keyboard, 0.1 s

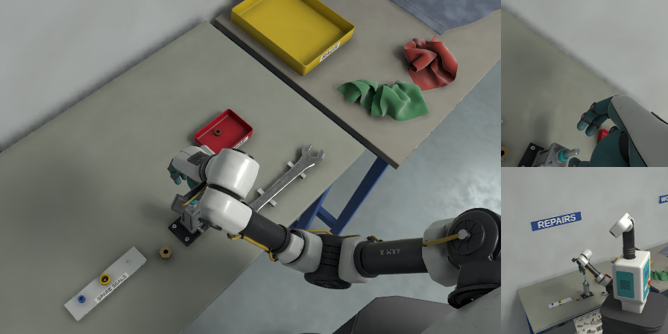R -28 927 477, 0 100 0, -65 0 76, 37, tips 15 21 124, 24 73 125, 6 73 125, -10 40 66, -21 39 59. Base. Camera 1157, 10 86 50, 99 -11 0

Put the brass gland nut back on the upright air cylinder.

> a6 f1 s7 q4
